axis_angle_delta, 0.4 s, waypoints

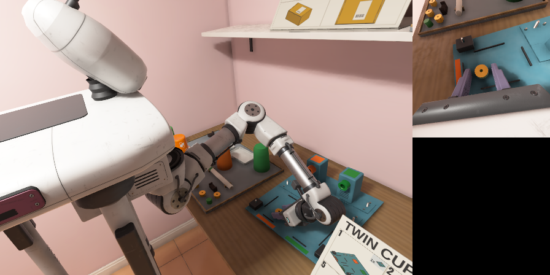R 591 -76 831, -4 76 -64, 100 5 0, 43. Base. Camera 141 -529 1508, 37 80 -48, 86 -48 -15

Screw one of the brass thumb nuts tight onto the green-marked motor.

position: 0.0 -1.2 3.4; rotation: -1.00 -0.07 -0.01 9.2
base: 0.0 -0.1 0.0
